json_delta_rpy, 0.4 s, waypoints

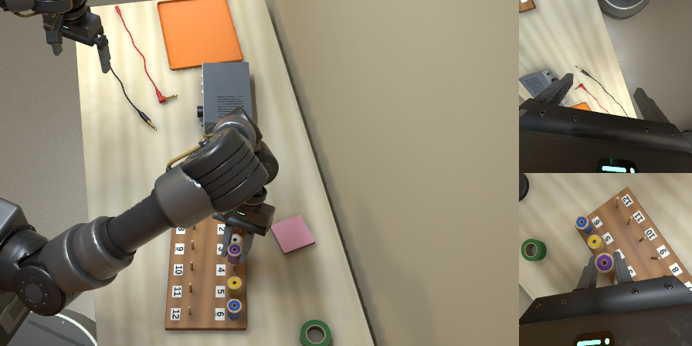R 320 -486 91, -50 -3 -87, -5 100 0, 29. L 527 -27 257, 0 0 -100, 0 100 0, 110. Camera -275 -755 1290, 54 21 -81, 40 -91 4

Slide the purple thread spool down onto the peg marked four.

{"right": {"position": {"x": -0.2, "y": 0.3, "z": -19.3}, "rotation": {"roll": 0.0, "pitch": -0.1, "yaw": 0.0}, "grip": 0.00}, "left": {"position": {"x": 0.0, "y": -0.1, "z": 0.0}}}
